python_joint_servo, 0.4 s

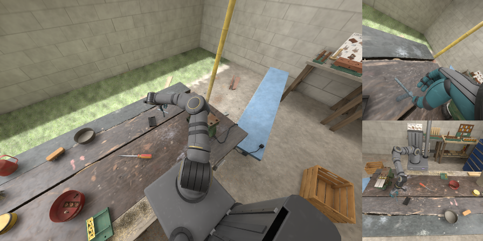R joints 50 72 64 81 -105 72 100, 585 -183 897, -1 0 -100, 44 -90 0, 21, tips 13 23 104, 20 57 105, 5 57 105. Torso joints 593. Base. Head -38 52. Camera 0 111 1559, 49 -39 -78, -62 -78 0
arm.servo_j([0.881, 1.248, 1.122, 1.417, -1.838, 1.249, 1.739])
arm.gripper.move(0.021)
arm.move_thumb(0.013, 0.023, 0.104)
arm.move_index(0.020, 0.057, 0.105)
arm.move_middle(0.005, 0.057, 0.105)
torso.move(0.593)
base.move(0.000, 0.000, 0.000)
head.move(-0.669, 0.899)

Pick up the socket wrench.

arm.servo_j([0.855, 1.264, 1.109, 1.398, -1.851, 1.246, 1.762])
arm.gripper.move(0.022)
arm.move_thumb(0.013, 0.022, 0.104)
arm.move_index(0.020, 0.057, 0.106)
arm.move_middle(0.005, 0.056, 0.105)
head.move(-0.667, 0.899)
